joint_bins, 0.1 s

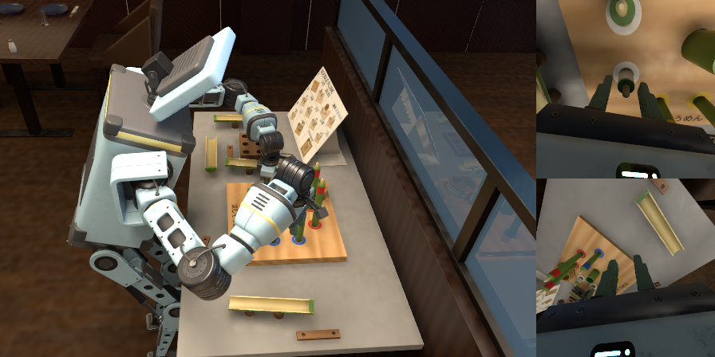R joints 112 75 -62 111 -80 105 -98, 431 -396 320, 14 11 -98, -68 -71 -18, 26. L joints 102 21 -93 99 80 -85 56, 457 49 77, -1 0 -100, -38 -93 0, 42. Torso joints 441. Base. Camera 134 -1195 1193, 19 74 -64, 98 -21 5

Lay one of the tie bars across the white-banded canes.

128 128 128 128 128 128 128 60 132 130 132 131 133 123 128 96 128 128 128 128
